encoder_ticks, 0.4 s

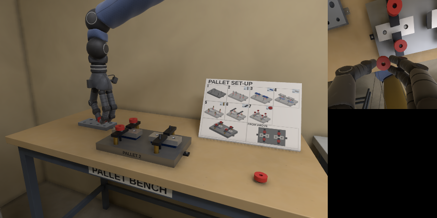R joints 100 44 -122 129 -65 -10 -64, 552 -218 995, 0 1 -100, -57 -82 -1, 29, tips 0 -26 176, 15 26 178, -15 25 178. Torso joints 872. Base. Camera -188 -543 1239, 96 10 -26, 10 -99 1
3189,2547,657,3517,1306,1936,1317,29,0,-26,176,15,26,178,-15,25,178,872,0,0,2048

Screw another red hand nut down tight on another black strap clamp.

3251,2680,606,3544,1297,1948,905,14,0,-18,173,15,20,175,-15,19,176,872,0,0,2048
